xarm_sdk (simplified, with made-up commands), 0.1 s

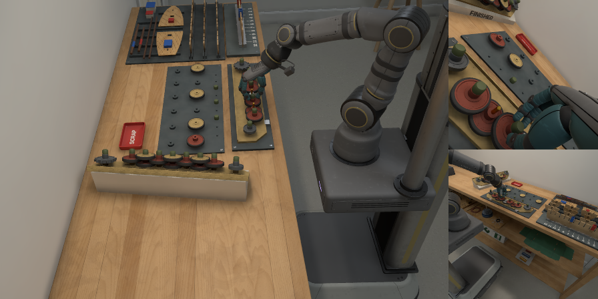R 364 -116 874, 0 0 -100, 100 2 0, 16, tips 13 25 104, 20 53 105, 5 53 105. Base. Camera 427 983 1673, 2 -73 -68, -100 0 -4
arm.set_servo_cartesian([364.4, -115.9, 874.1, -180.0, 0.1, 91.2])
arm.set_gripper_position(167)
arm.move_thumb(12.8, 24.6, 104.0)
arm.move_index(19.9, 53.1, 105.3)
arm.move_middle(5.2, 53.0, 105.3)
base.move(0.0, 0.0, 0.0)

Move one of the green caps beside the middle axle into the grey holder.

arm.set_servo_cartesian([364.4, -115.9, 874.2, -180.0, 0.1, 91.2])
arm.set_gripper_position(95)
arm.move_thumb(12.8, 27.5, 104.1)
arm.move_index(19.9, 48.1, 105.3)
arm.move_middle(5.2, 48.0, 105.3)
base.move(0.1, 0.1, 0.0)
